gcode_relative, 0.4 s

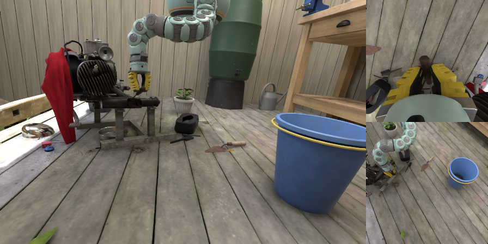R 372 -246 295, 22 12 -97, 48 -88 0, 13. Camera 1155 -158 403, -95 12 -29, 9 99 9

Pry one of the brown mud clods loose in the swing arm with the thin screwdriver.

G91 G1 X-0.6 Y6.3 Z3.1 A0.1 B-0.5 C0.0 S6.7
